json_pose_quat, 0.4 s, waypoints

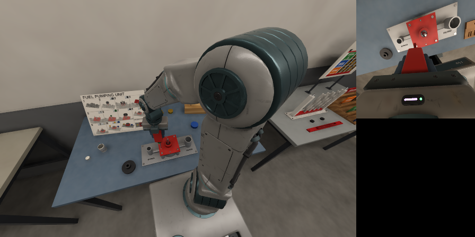R 354 126 241, -1 0 -100, -26 -96 0, 42. Base. Camera -3 128 759, 63 -19 -75, -29 -96 0
{"arm": {"position": [0.354, 0.126, 0.241], "rotation": [0.000, -0.991, 0.133, 0.003], "gripper": 0.042}, "base": [0.000, 0.000, 0.000]}

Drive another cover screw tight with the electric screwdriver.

{"arm": {"position": [0.426, 0.123, 0.240], "rotation": [0.002, -0.990, 0.139, 0.000], "gripper": 0.032}, "base": [0.000, 0.000, -0.001]}
